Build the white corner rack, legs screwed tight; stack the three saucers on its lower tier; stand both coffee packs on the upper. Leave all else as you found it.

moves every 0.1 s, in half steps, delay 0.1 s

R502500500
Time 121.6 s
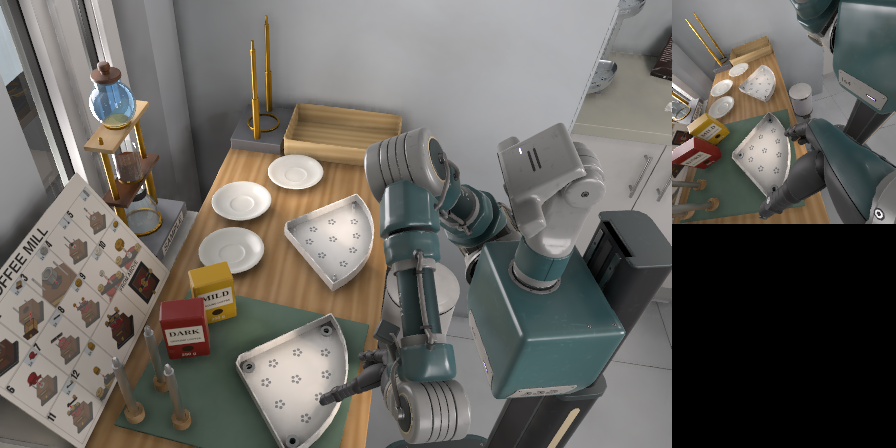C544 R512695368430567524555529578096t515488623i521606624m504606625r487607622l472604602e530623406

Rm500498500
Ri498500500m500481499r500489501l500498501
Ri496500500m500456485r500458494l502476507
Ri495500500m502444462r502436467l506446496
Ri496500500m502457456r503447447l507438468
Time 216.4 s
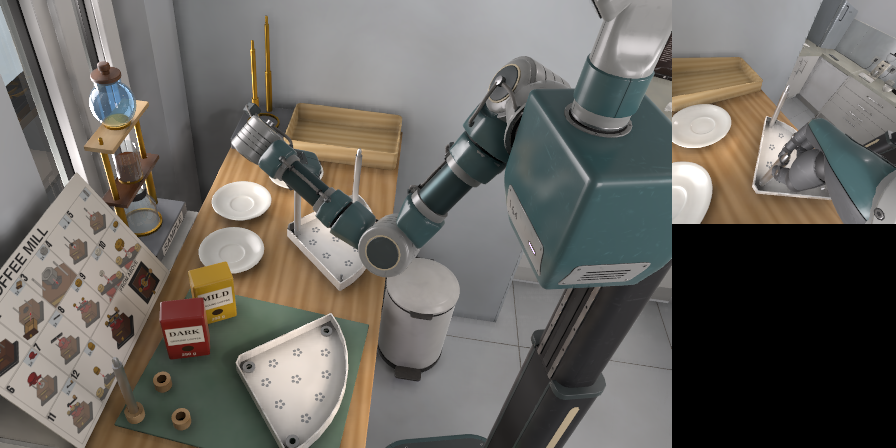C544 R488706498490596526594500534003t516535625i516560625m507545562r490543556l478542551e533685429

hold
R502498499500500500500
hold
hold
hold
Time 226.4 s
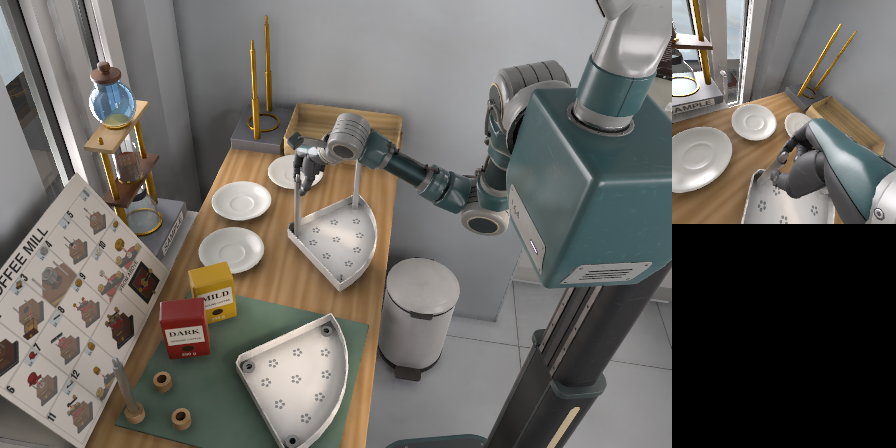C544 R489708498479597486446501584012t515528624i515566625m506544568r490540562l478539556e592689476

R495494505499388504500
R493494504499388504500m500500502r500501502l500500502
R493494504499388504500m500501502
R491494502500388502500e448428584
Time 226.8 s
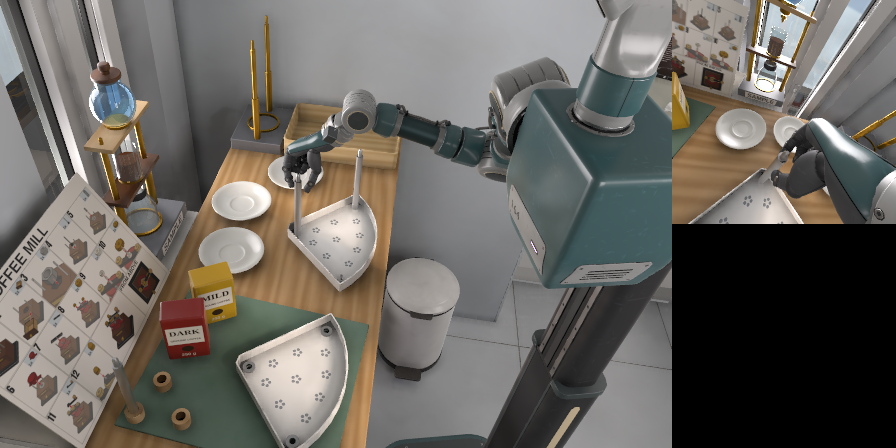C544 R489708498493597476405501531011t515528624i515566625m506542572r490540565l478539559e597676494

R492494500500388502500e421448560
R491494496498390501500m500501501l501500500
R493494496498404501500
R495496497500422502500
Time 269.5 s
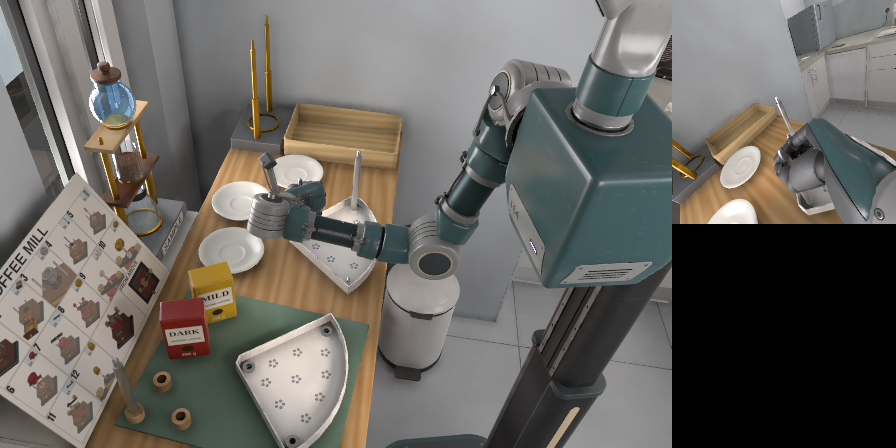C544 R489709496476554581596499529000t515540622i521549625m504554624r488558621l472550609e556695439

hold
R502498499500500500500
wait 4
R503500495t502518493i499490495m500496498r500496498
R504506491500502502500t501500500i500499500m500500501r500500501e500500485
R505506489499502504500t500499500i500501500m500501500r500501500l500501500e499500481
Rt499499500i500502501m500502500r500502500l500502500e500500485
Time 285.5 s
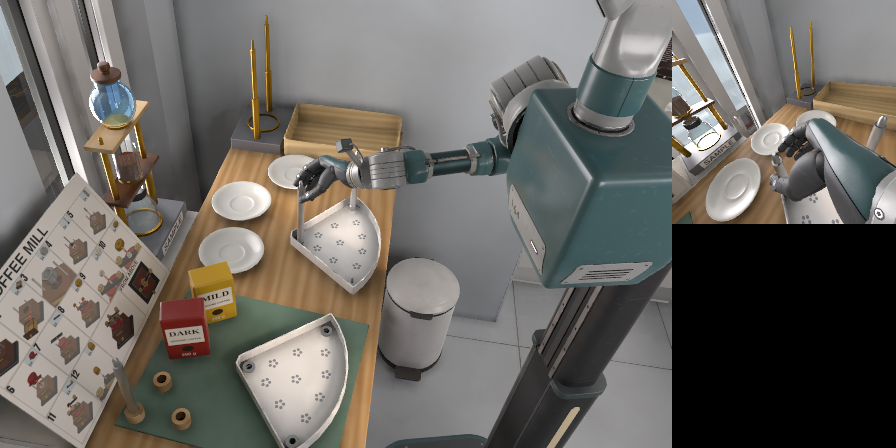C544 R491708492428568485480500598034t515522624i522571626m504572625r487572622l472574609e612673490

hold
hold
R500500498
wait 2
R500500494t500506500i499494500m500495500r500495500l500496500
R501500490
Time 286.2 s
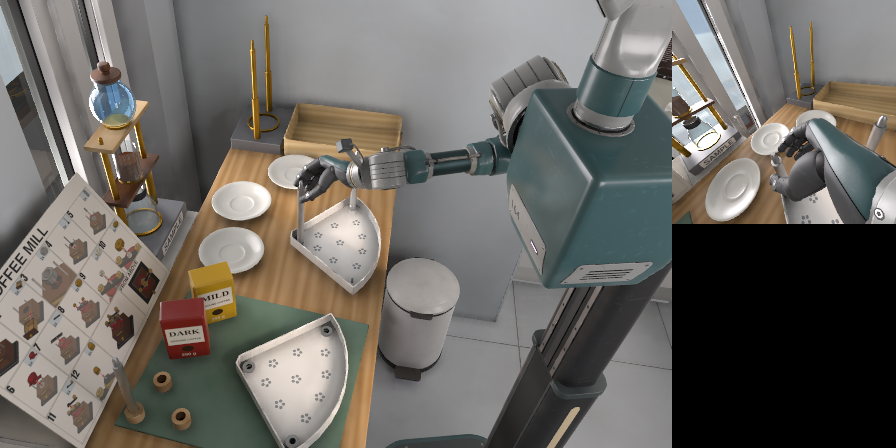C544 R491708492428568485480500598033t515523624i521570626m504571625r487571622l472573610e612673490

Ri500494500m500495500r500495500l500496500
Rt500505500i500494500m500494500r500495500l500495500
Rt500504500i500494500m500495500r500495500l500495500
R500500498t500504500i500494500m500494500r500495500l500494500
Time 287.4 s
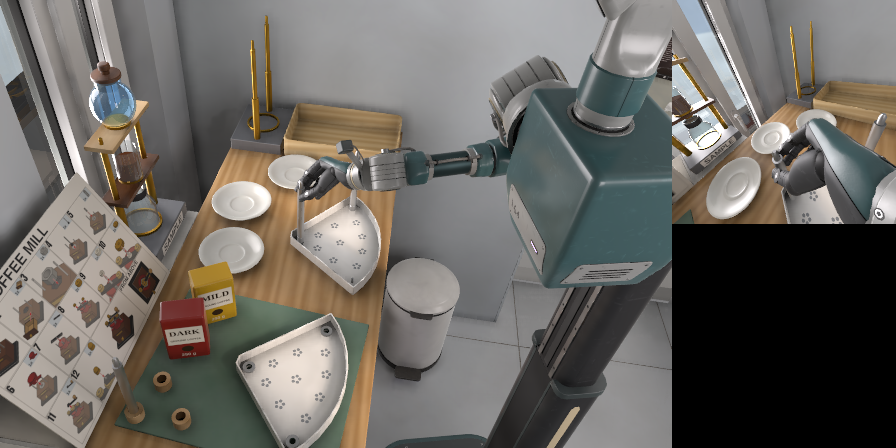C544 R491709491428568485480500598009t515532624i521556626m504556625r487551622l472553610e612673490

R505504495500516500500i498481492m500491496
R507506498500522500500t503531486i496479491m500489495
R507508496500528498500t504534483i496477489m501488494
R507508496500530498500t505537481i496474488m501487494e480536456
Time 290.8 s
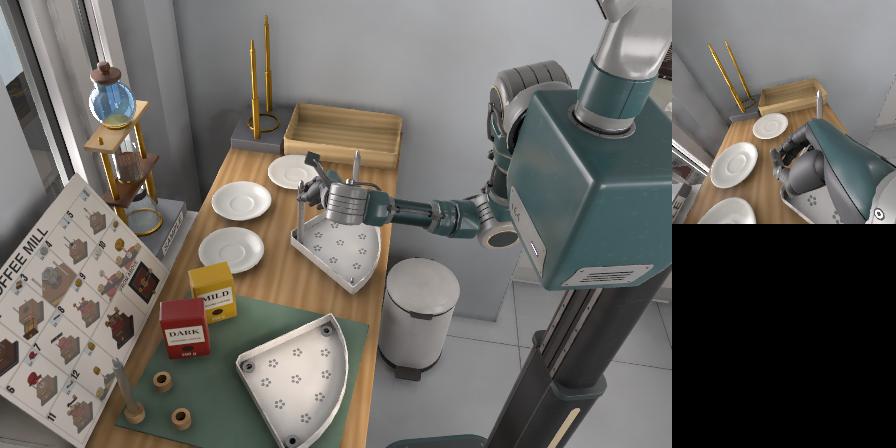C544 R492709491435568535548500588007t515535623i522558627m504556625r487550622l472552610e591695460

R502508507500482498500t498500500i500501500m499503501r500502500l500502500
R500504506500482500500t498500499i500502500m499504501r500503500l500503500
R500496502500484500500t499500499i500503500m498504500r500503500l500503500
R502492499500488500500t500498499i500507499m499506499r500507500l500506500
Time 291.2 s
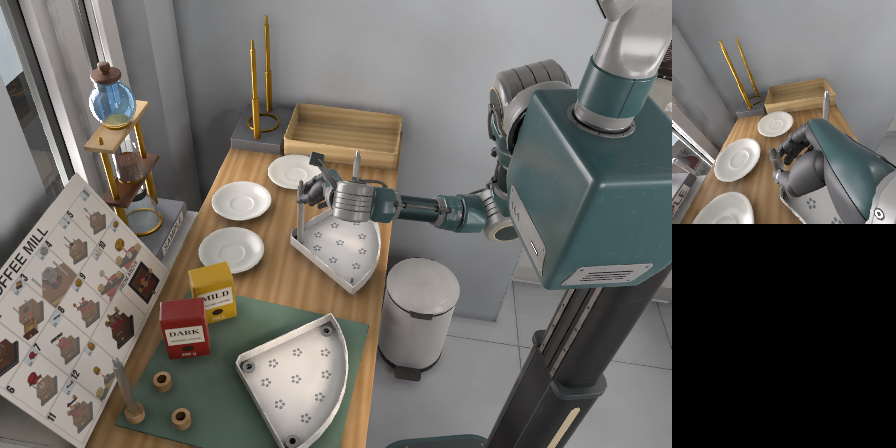C544 R492710491433568528539500592013t513531624i522559627m503558626r487551622l472554610e595693463

R505484497500490500500t501491500i499511499m500510500r500517500l500516500e515488522
R509474496502488500500t502484501i499514499m501514500r500521500l499519500
R514460495502484500500t502487501i499512499m502512500r501515500l500515500
R516448494500478500500t501494501r500510500l501511499
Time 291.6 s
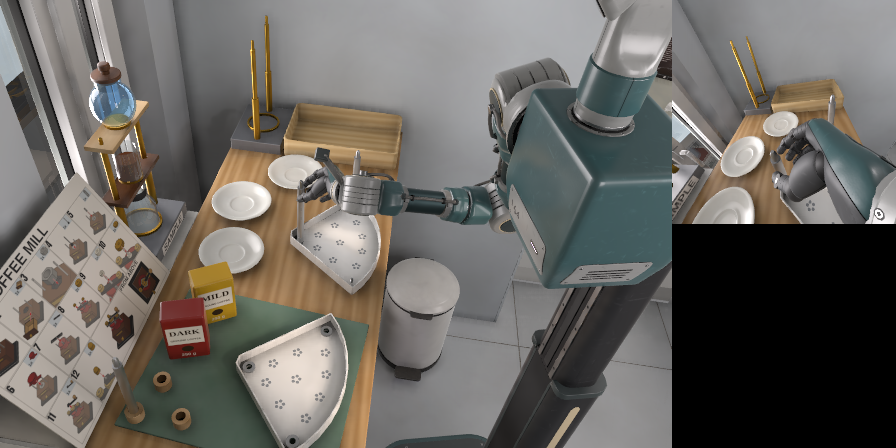C544 R493707491431568523531500595031t514524624i521570626m502568625r487567622l472568610e598691467

R518442492500472500500e539468549
R517444492500470500500r500503500e541460556
R512464495500478500500e529470538
R505484497i500499500e513486516
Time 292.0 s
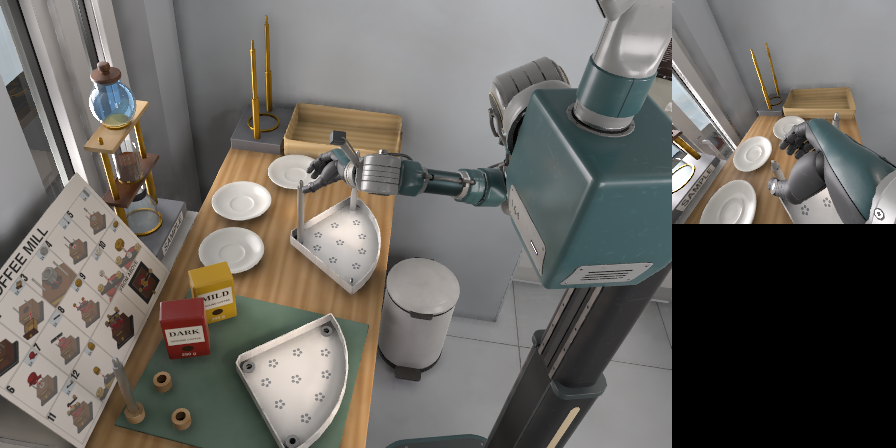C544 R496695489427568509512500599044t515517624i521577625m504576625r487576622l473579609e607684478

hold
hold
hold
R500500498t500499500i500502501
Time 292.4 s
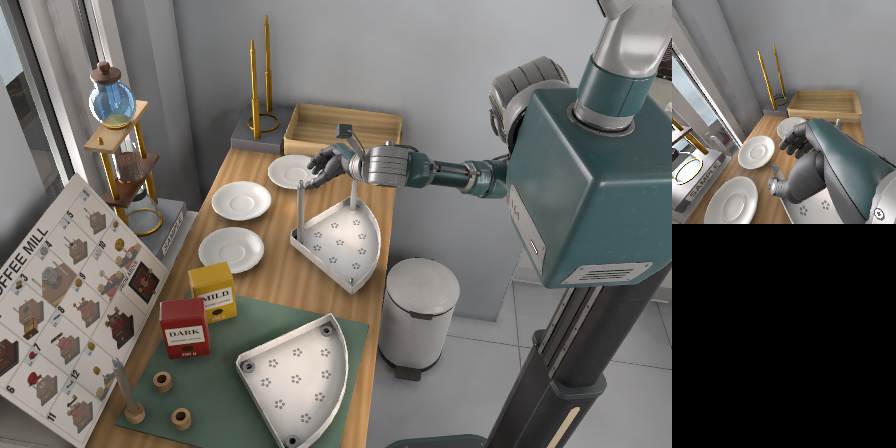C544 R496694489427568507510500600044t515517624i521576625m504576625r488577622l473579609e607684478

Rt500493501i499509502m500491497r500494498l500499500
Rt500483501i497519501m501475480r501478487l502485497
Rt500475499i495522499m502469459r502466467l506464481
Rt500477498i495521497m502478459r502470453l506463463
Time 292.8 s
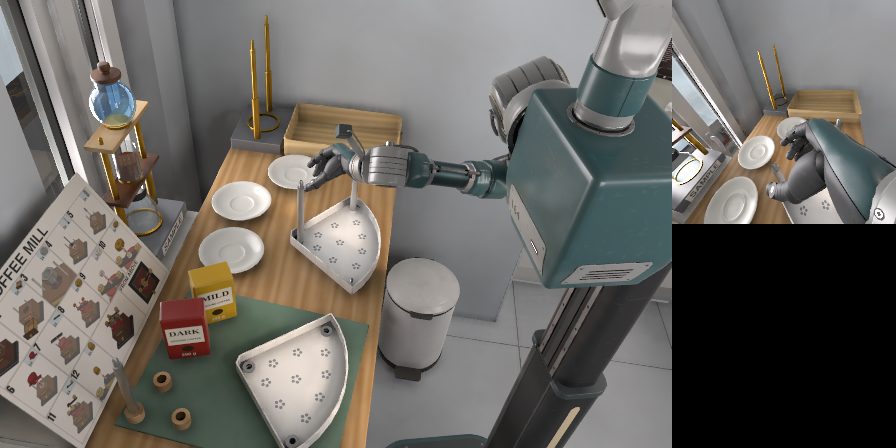C544 R496694489427568507510500600052t515507626i519589627m504558614r488562615l474570608e607684478

Rm501492470r502486460l504476458
Rm501498489r501497477l500495471
Rm500500494l500500486
Rr500500497
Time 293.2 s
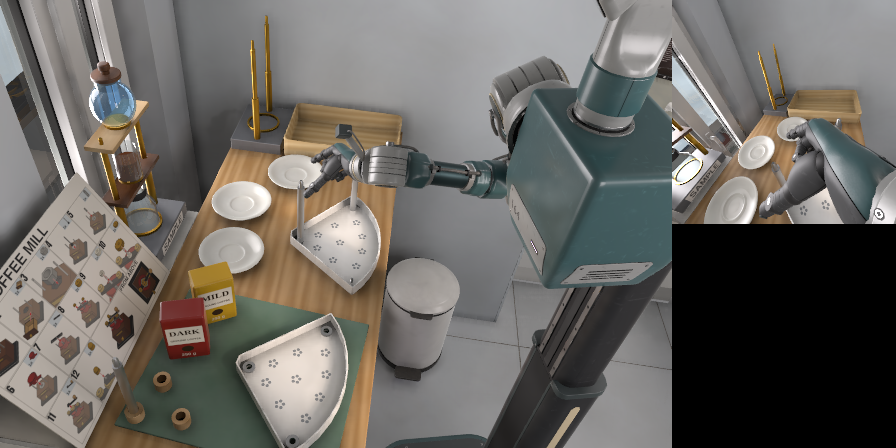C544 R496694489427568507510500600070t515488623i515604624m506543577r490540568l478539563e607684478

Rr500500498l501500497
hold
R497498495500498500500t501507501i500497501
R477492478501488496500t501513501i500492501
R454484455500476494500t500516501i500488501
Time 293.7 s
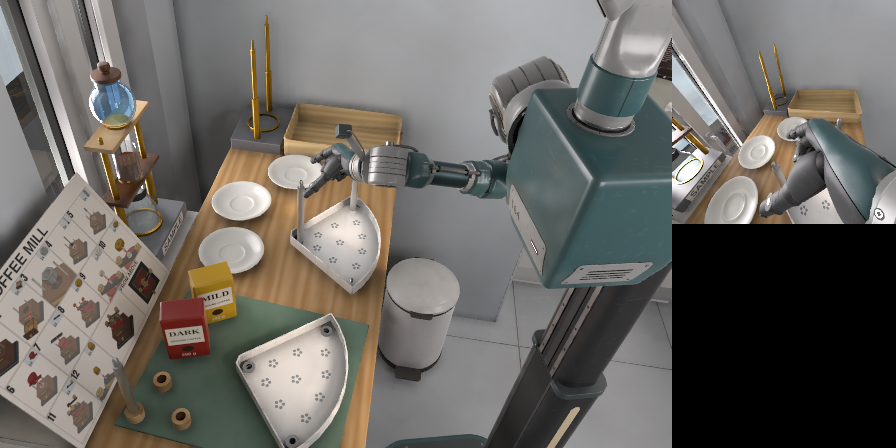C544 R496694489427568506509500600066t515492624i515602625m506544575r490540566l479539560e607684478

R430476435501464490500t500513500i500490500e427502537
R419472422501454488500t500513500e411496543
R415468412505448487500t500514500i500494499e398492544
R416468408508446485500t500508500i500489500e396488537
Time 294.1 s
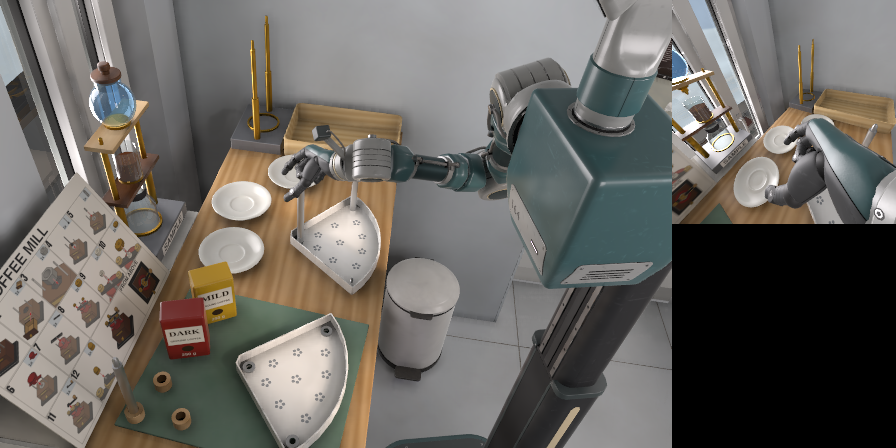C544 R480689472435574486478499598040t515511624i515589625m506544575r490540566l479539560e588684485

R418470407508444485500t500505500i500488500e395484531
R421476406507442487500t500499500i500498500e398482521
R421488404507442487500t500511499i500492499m500500498r500500499l500500499e401482510
R422498402507442487500t500499500i500498500m501500500r500501500l500500499e401482500
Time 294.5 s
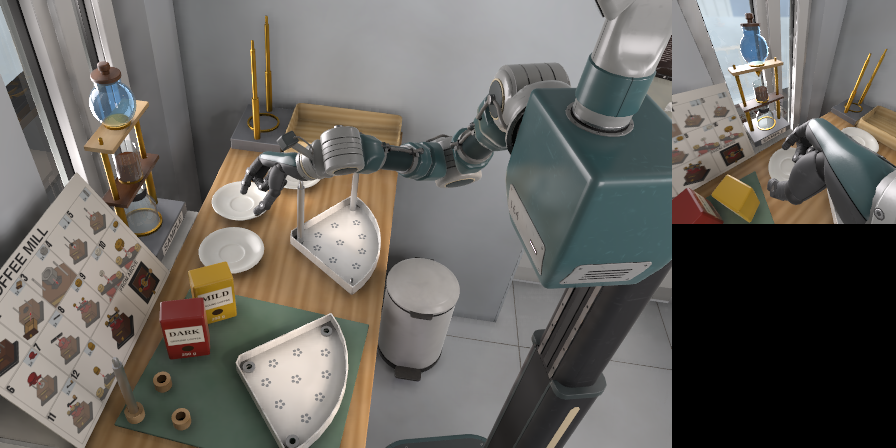C544 R466685456449581471447497585032t515515624i515581626m506544575r490540566l479539560e572682489

R422502402507442487500t500504500i500493500
R424506400507442489500t500497500i500499500m500500501r500500501l500500501
R427504399509442490500t500499500l500500501
R429504399510444492500i500501500
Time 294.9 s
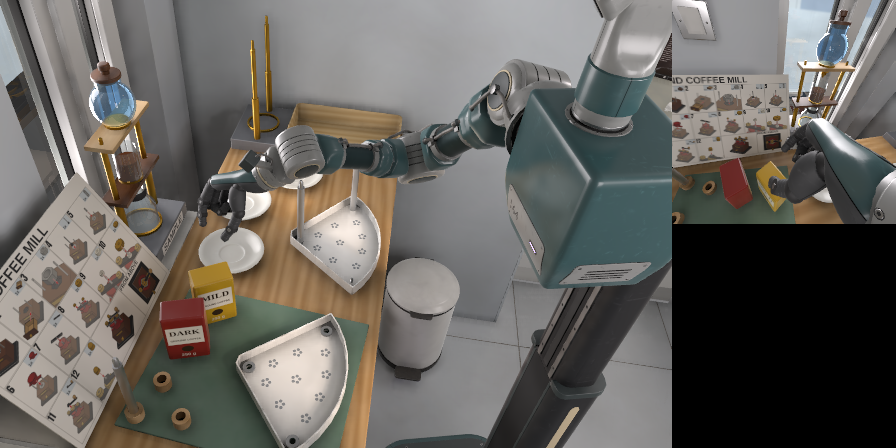C544 R452687436470587460418499557026t515519624i515575625m506544574r490540566l479539560e551678487

R431504400512444495500
R434504401512442495500
R437504399513442497500
R437502399513442499500
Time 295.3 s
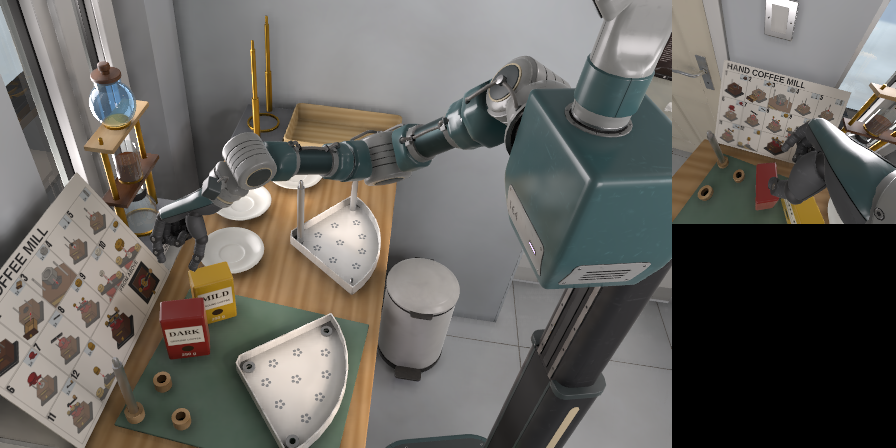C544 R438688417491591460402500521027t515518624i515576625m506544574r490540567l479539560e533673478

R440502396512442501500
R444500395510444501500
R450504396510444502500
R457506400510446502500
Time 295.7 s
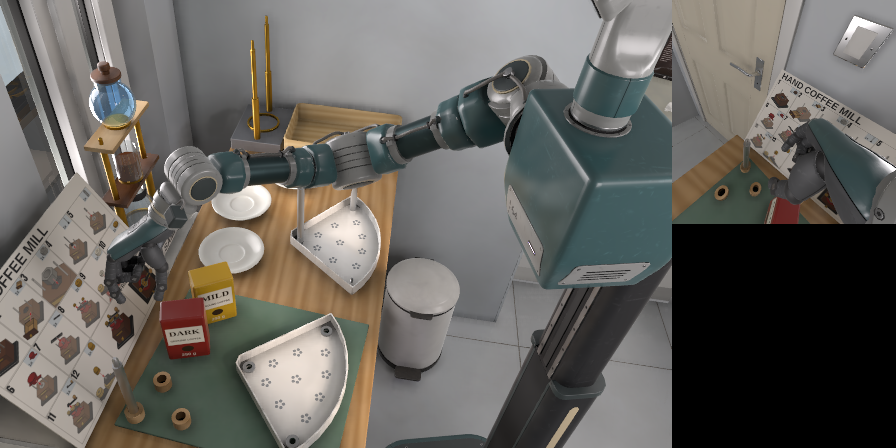C544 R427689397506594468402500482027t515518624i515576625m506544574r490540567l479539560e516665465

R466516413509452504500
R477528428507462504500
R490546452505474503500
R497550472501486502500
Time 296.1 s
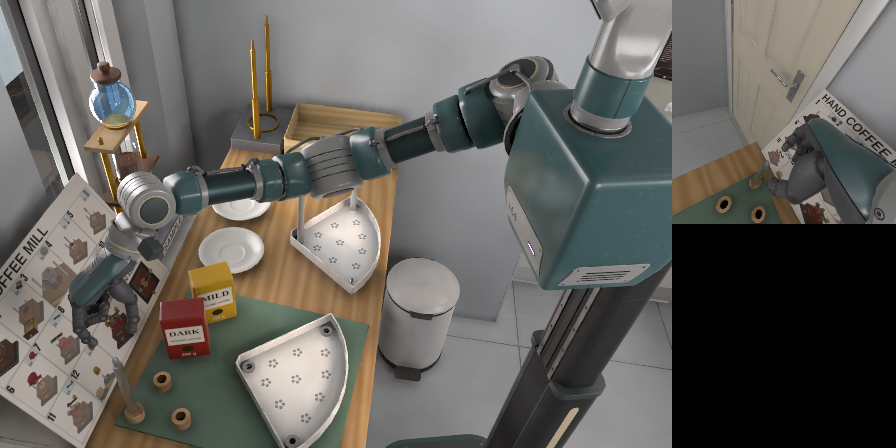C544 R420693382513596477412501453027t515518624i515576625m506544574r490540567l479539560e506656448

R503536488500494502500
hold
hold
hold
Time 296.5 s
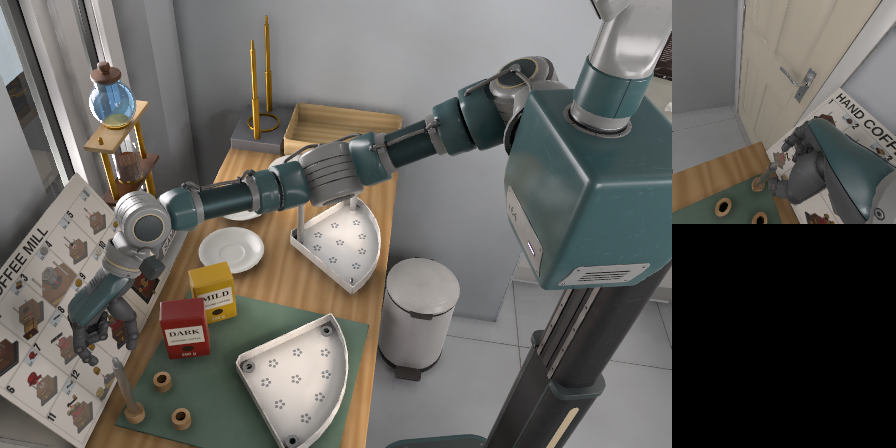C544 R420699380513597478414500449027t515518624i515576625m506544574r490540567l479539560e506657444

hold
hold
hold
R505498497
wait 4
Re504506484
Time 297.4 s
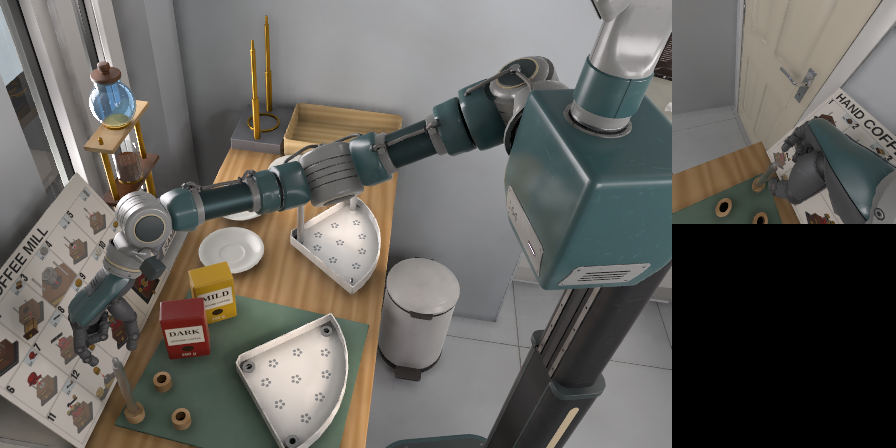C544 R420699380513597478414500449027t515518624i515576625m506544574r490540567l479539560e506657444

Re509514473
R505500497e511518466
R505500497e508514467
Re506508477
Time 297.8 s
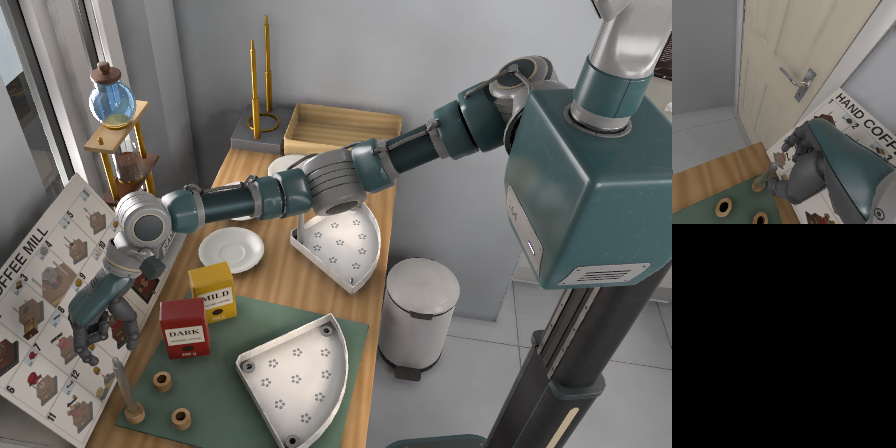C544 R420699380513596477414500449027t515518624i515576625m506544574r490540567l479539560e507660440

hold
hold
R503514495t500501500i500499500
R504530493t500505500i500495500
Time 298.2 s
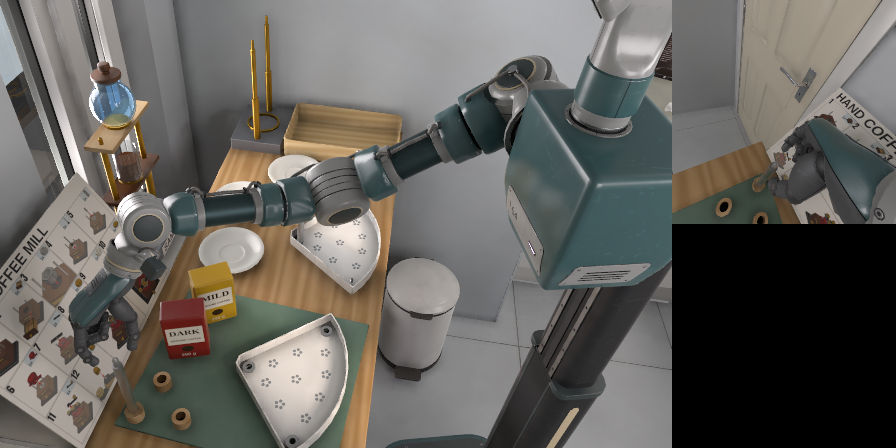C544 R420699380513597477414500449027t515518624i515576625m506544574r490540567l479539560e508661438

R506540491
R505538495i500495500
R503532497t500504500i500495500
R502522499i500495500
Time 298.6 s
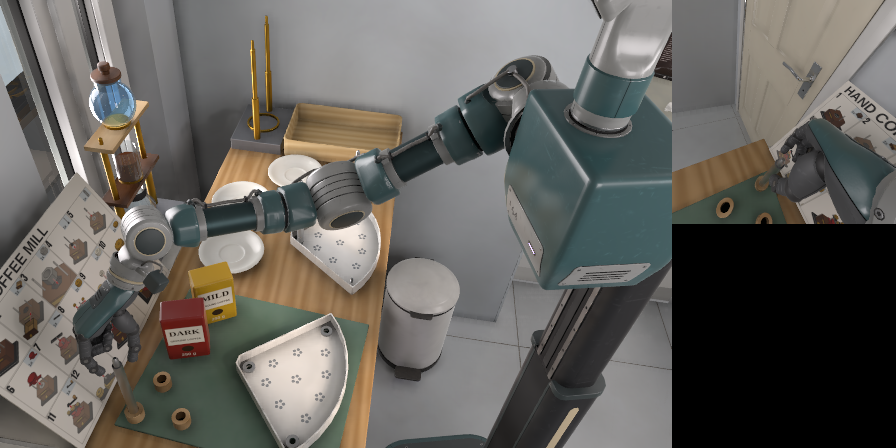C544 R420707379513597478414500449020t515522624i515571625m506544574r490540567l479539560e509663436

R502512499t500504500i500495500
Rt500504500i500495500
Rt500504500i500495500
Rt500504500i500495500
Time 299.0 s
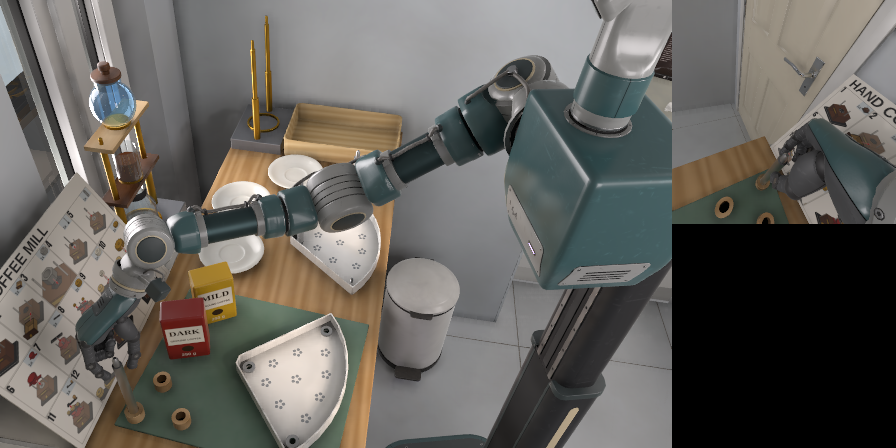C544 R420709379513597478414500449014t515526624i516566626m506544574r490540567l479539560e510663435

Rt500504500i500494500
Rt499504500i500494500
Rt499504500i500494500
Rt499500500i501497500
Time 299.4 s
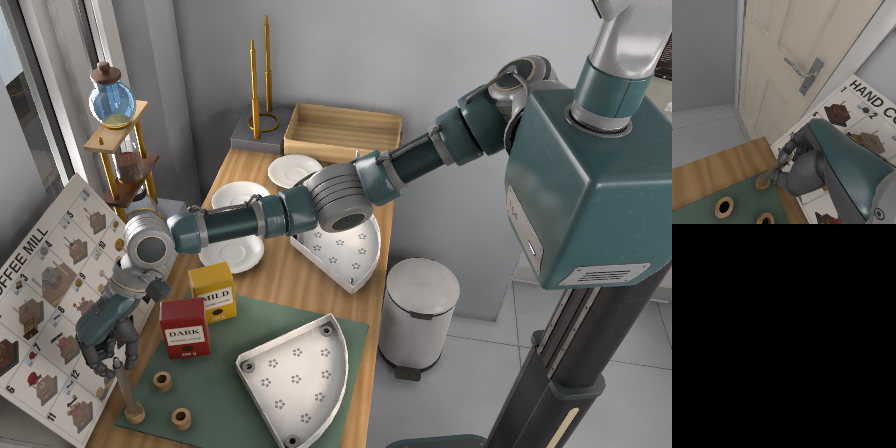C544 R420709379513597478414500449006t515530624i516560626m506544574r490540567l479539560e510663435

Rt501506498i501493497m500500499r500500499l500500499
Rt502512496i502488495m500500497r500500497l501500497
Rt502517495i502485494
R505494497m500500497r500500497
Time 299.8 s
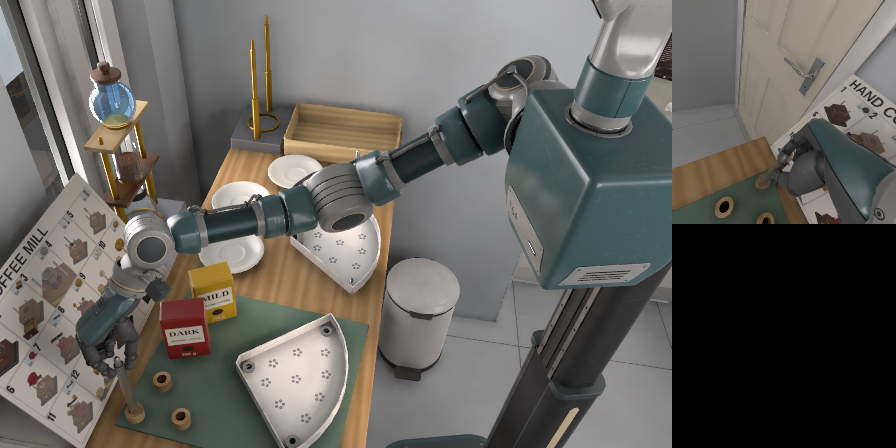C544 R420709379513597478414500449005t515531624i516557625m506544573r490540566l479539559e510663435

R505486497m500500497r500500497l501500497
R502472499m500500497r500500497
R502458499t502515495m500500497r500500497
R502450499m500500497r500500497l500500498
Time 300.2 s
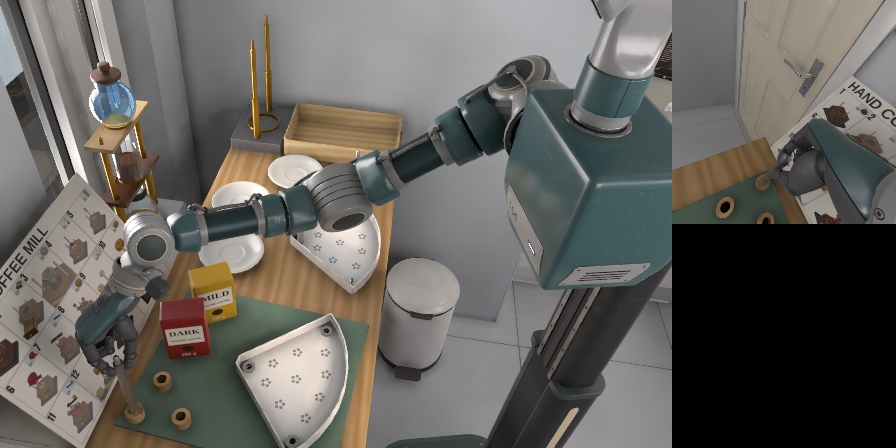C544 R420707379513597478414500449004t515532624i516557625m506544570r490540562l479539555e510663436

R502450499
R502452500m500500497r500501497l500500498
R502454499
R504464499
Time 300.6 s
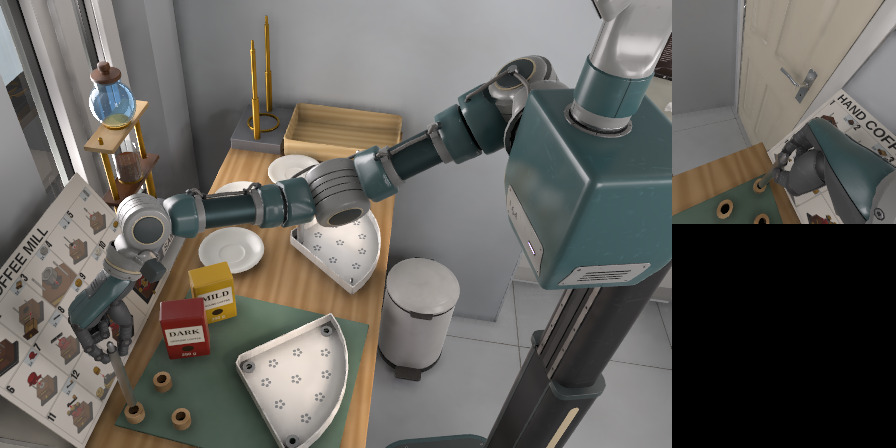C544 R420698379513597477414500449004t515532624i516557625m506544567r491540559l479539553e508661437

Rm500500497r499501499l500501499
R502494499
hold
R503496497m500501499r500501499l500501499
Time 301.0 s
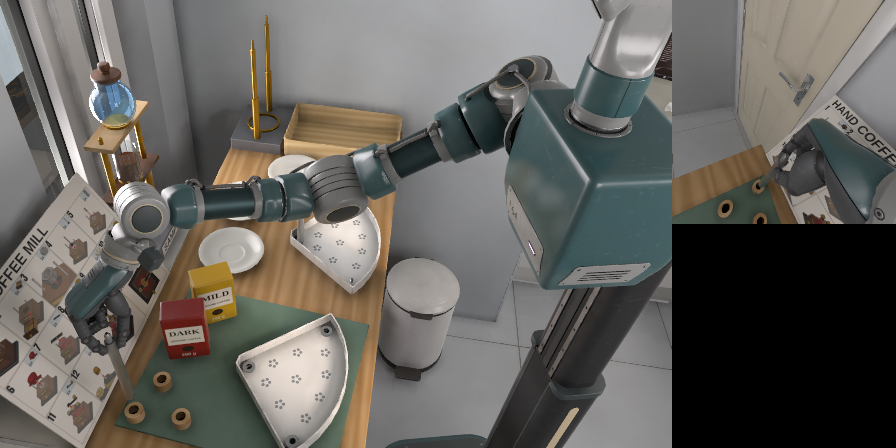C544 R420693379513597478414500449004t515532624i516557625m506544564r490541557l479540552e508660438

B499500500
B493501498
B481503493
B466506487
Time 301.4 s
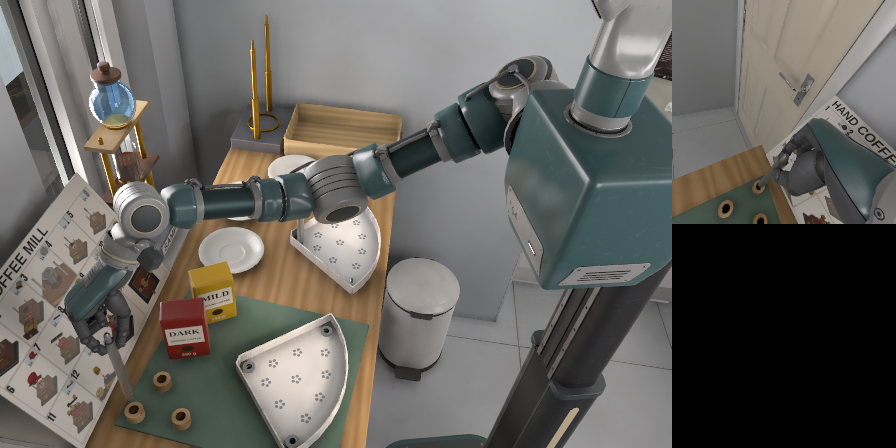C544 R420693379513597478414500449004t515532624i516557625m506545563r490542556l478541551e508660438

B453509482
B443511478
B437512476
B434513475
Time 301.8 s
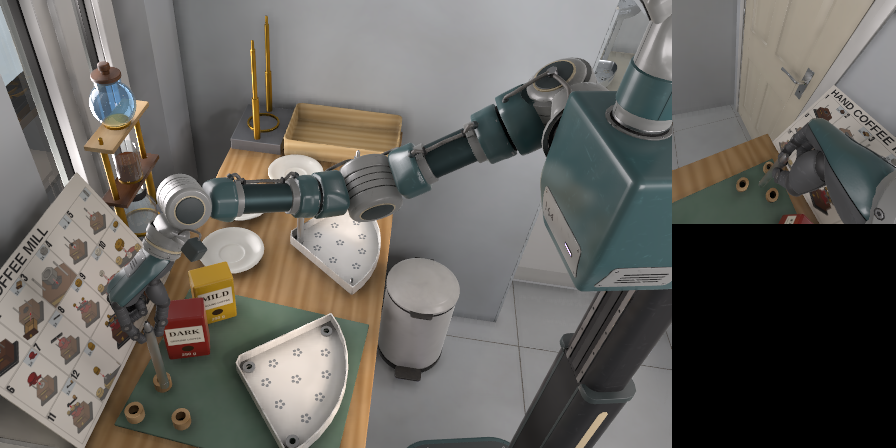C544 R441693387512597477411500454004t515532624i516557625m506545563r490542556l478541551e535661441

B435513475
B440512477
B448510480
B458507484
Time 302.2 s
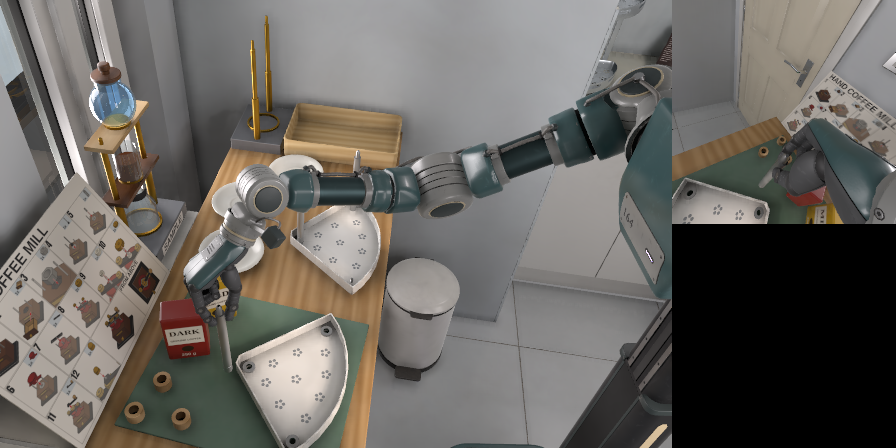C544 R463693394510597476409500459004t515532624i516557625m506545563r490542556l478541551e557660442

R498502500 B470505488
B484503493
hold
hold
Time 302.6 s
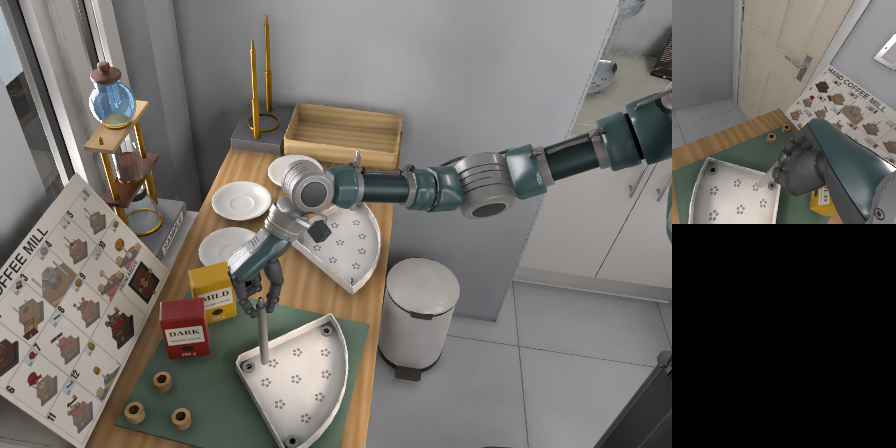C544 R477693398509597476407500463004t515532624i516557625m506545563r490542556l478541551e572659442

Rt503515495r500501499l500501500
hold
hold
hold
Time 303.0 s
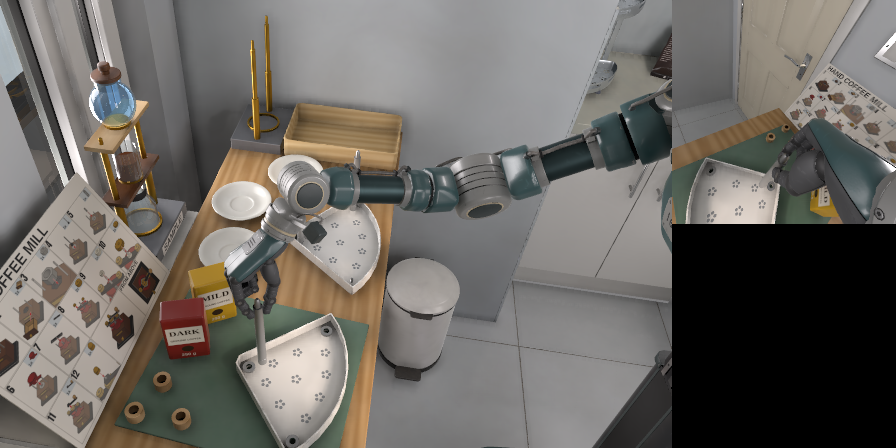C544 R475694398510597476407500463004t516532624i516557625m506545563r490543556l478542551e571660442

hold
hold
hold
hold
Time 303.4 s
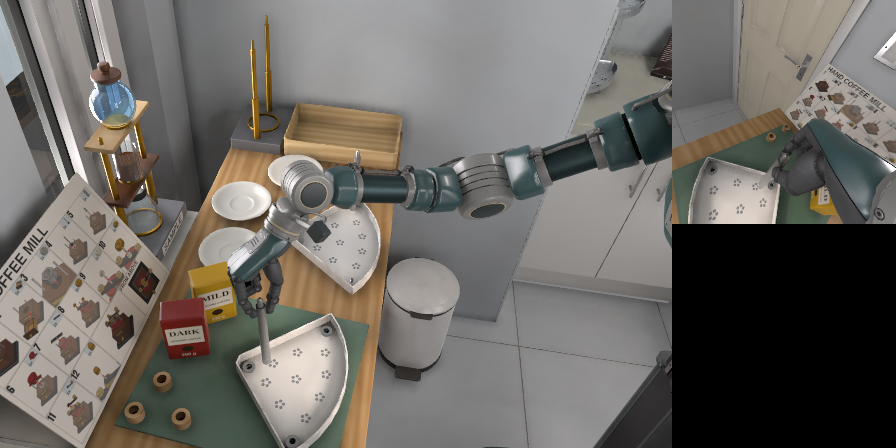C544 R476693398510597476407500463004t516532624i516558625m506545563r490543556l478542551e572660443

R516500527500488498500
R530500559502476499500
R544500594500464498500
R553496606500456500500
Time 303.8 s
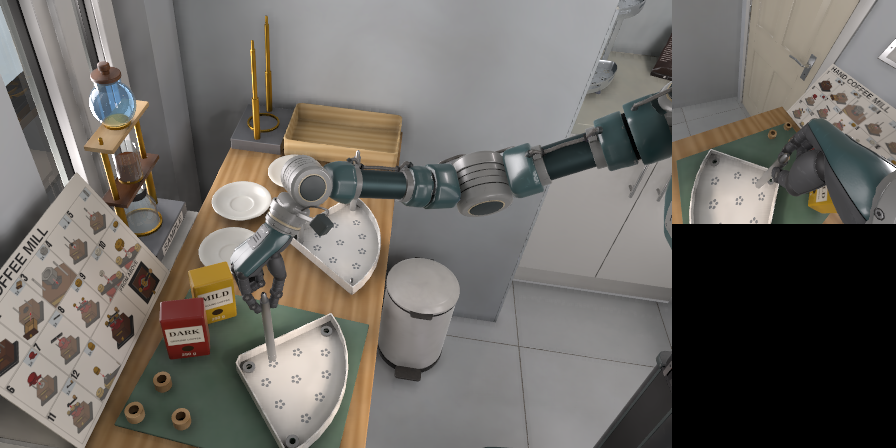C544 R479694403512597477410501456004t516532624i516558625m506545563r490543556l478542551e573660446

R560494614498450500500
R566492614500448502500
R568490614500448502500
R572492613500450500500
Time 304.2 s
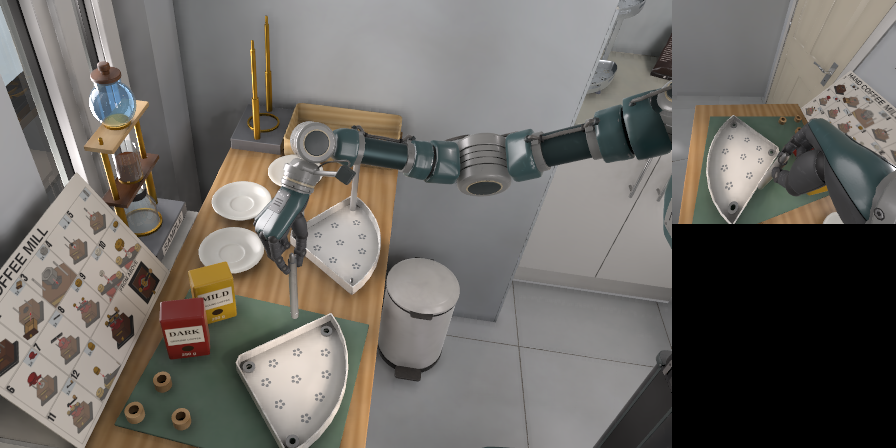C544 R490693427519597482429501430004t516532624i516558625m506545563r490543556l478542551e576660460

R572492615500452500500
R574494614500452500500
R573492609500454500500
R571494601500456498500
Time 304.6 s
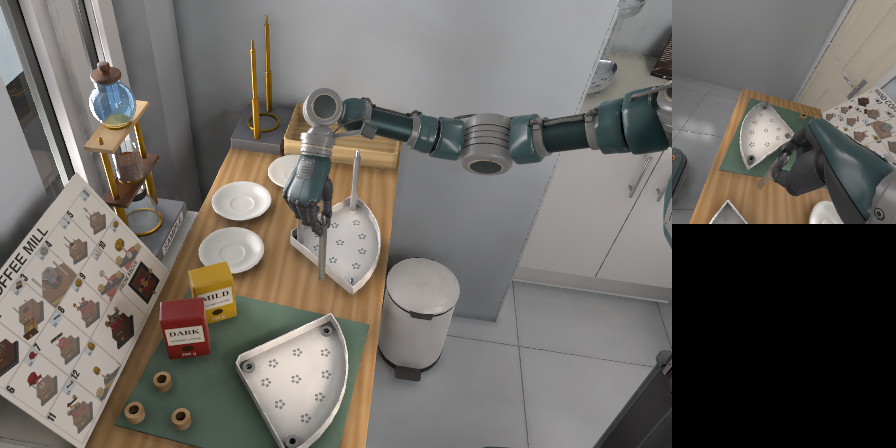C544 R506692453523597490460500408004t516532624i516558625m506545563r490543556l478542551e582656475

R563502586500462498500
R551514567500470498500
R533530539500480500500
R519540515500488500500t501514496i503484494
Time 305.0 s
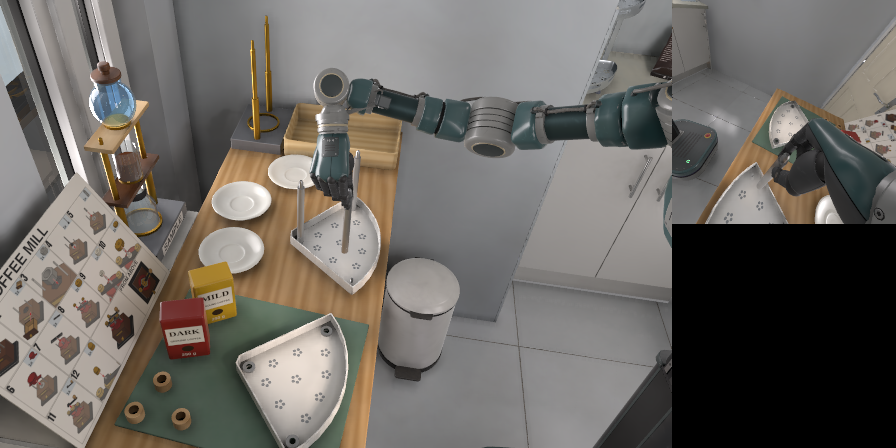C544 R516693469525597495481500402004t516532624i516558626m506545563r490543556l478542551e584654480

R508530500
R505510497500498498500
R503498497
hold
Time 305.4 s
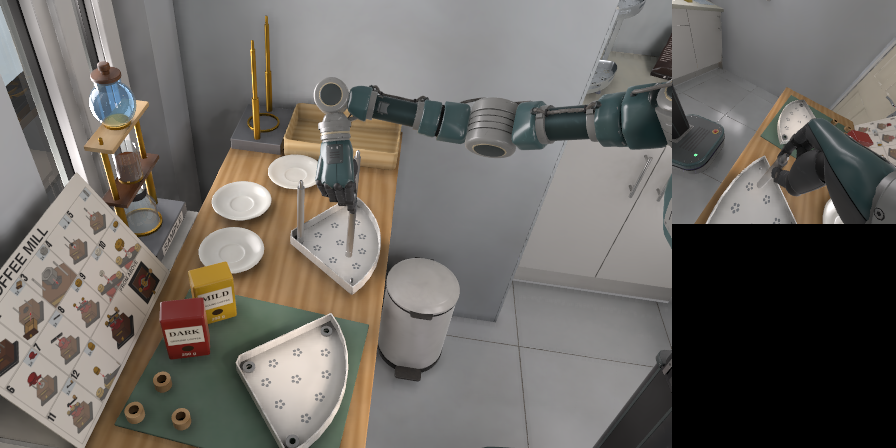C544 R518698472526597496487500401005t516532624i516557625m506545563r490543556l478542551e584654480

hold
hold
Re493504488
Re489510477
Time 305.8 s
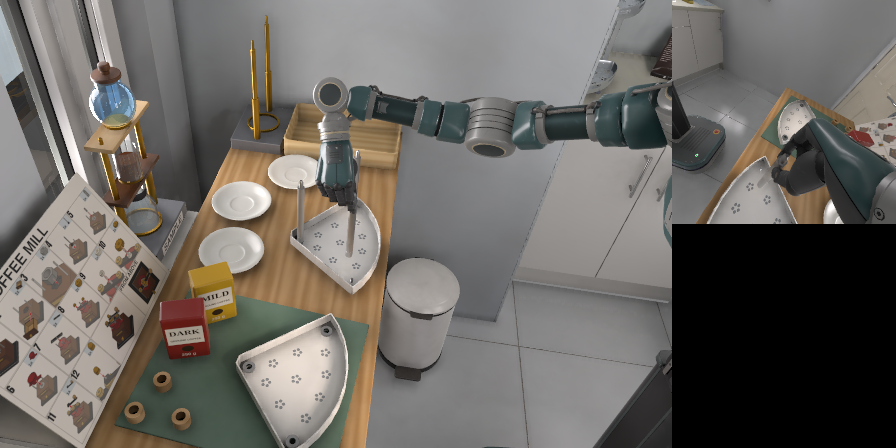C544 R518698471526597497487500401005t516532624i517557625m506545563r490543556l478542551e583654479

Re487512472
Re487508472
hold
R505498497e491500485
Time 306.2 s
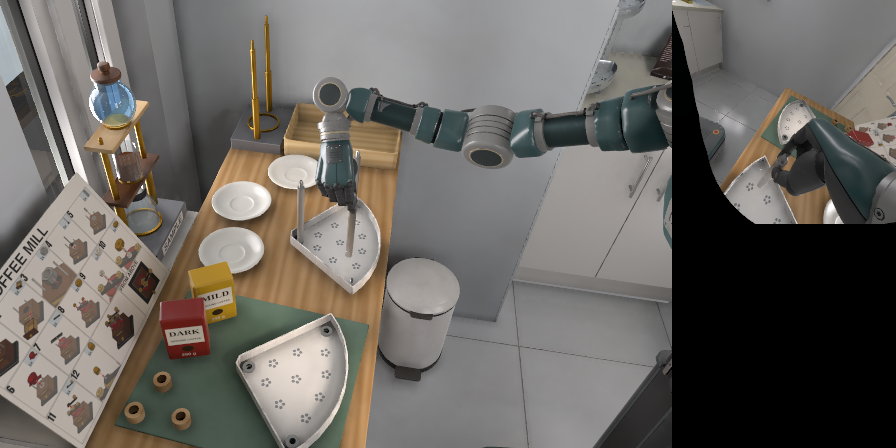C544 R518698471526597496487500401005t516532624i517557625m506545563r490543556l478542551e582657474

hold
hold
hold
R502498499500514500500
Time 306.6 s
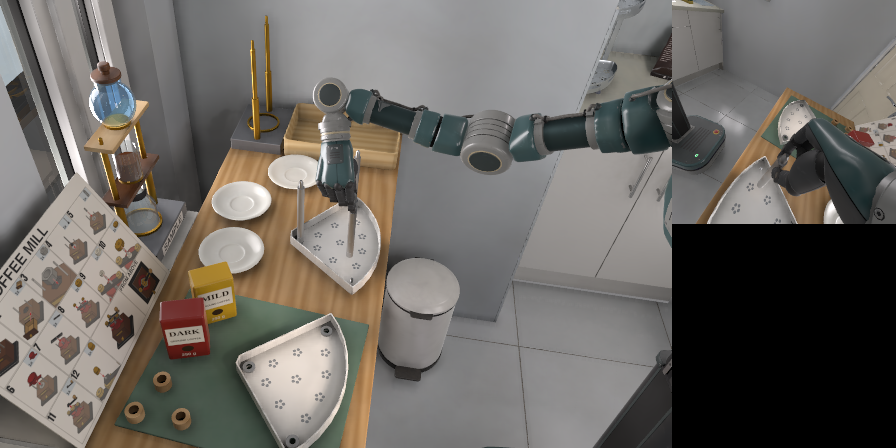C544 R518698471526597497487500401005t516532624i517557625m506545563r490543556l478542551e582658473

R504498499500530500500e528518521
R506498500500542500500e545524534
R509498498500544500500
R507498498500544500500
